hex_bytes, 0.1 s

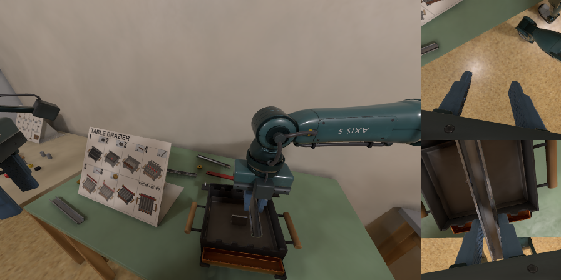R 105 305 226, -1 100 1, 99 1 -14, 22. L -325 196 163, -1 100 0, 49 0 -87, 50. Base. Camera 507, 0 48 88, 100 0 0

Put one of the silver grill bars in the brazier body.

7F08DA835800800800FF78008008008008008008A9800800800
